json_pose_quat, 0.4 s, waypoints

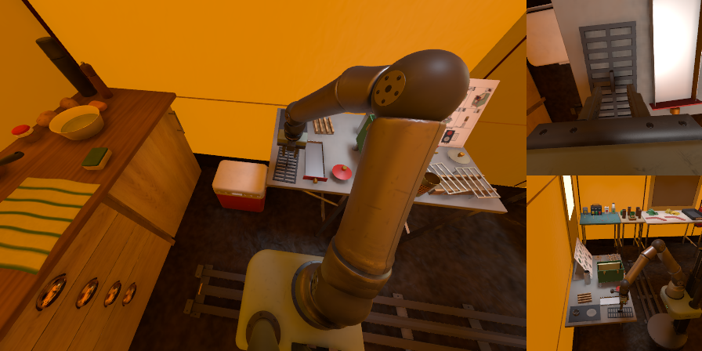R 534 115 79, 11 -1 -99, -7 -100 0, 38. Base. Camera 4 159 667, 56 8 -82, 13 -99 0
{"arm": {"position": [0.534, 0.115, 0.079], "rotation": [0.003, 0.998, -0.036, 0.054], "gripper": 0.038}, "base": [0.000, 0.000, 0.000]}

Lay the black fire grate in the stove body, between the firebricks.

{"arm": {"position": [0.536, 0.119, 0.030], "rotation": [0.000, 0.998, -0.034, 0.049]}}
